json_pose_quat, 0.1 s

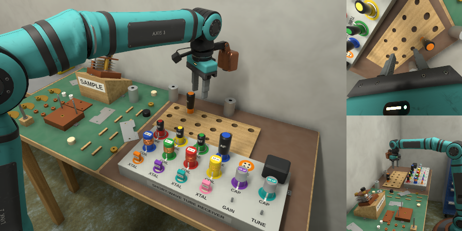R 760 -29 161, 0 0 -100, 27 96 0, 48. Camera 187 -498 598, 55 58 -59, 72 -69 -1
{"arm": {"position": [0.760, -0.029, 0.161], "rotation": [0.001, -0.135, -0.991, 0.001], "gripper": 0.048}}

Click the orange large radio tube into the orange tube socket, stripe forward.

{"arm": {"position": [0.789, 0.028, 0.147], "rotation": [-0.002, -0.204, -0.979, 0.001]}}
